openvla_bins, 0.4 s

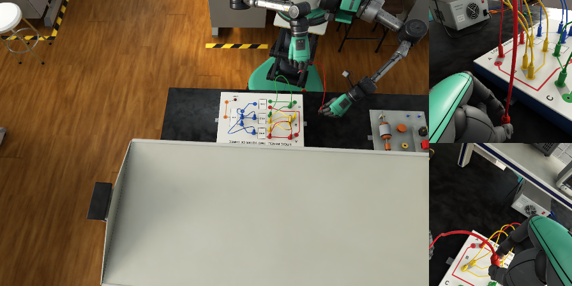R 355 -302 1234, 22 39 89, -7 92 -39, 1, tips 15 36 124, 16 59 126, 7 45 64, -10 43 57, -21 42 52. L 510 -158 1470, -41 12 90, 57 -75 35, 2, tips 15 -33 124, 16 -55 126, 6 -45 63, -10 -43 56, -22 -42 51. Base. Camera 1396, -8 -39 -92

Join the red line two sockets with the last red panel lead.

57 141 167 126 156 116 0 128 128 128 128 128 128 128 128 128 128 128 128 128 128 128 88 106 119 129 115 100 0 128 128 128 128 128 128 128 128 128 128 128 128 128 128 128 128 128 128
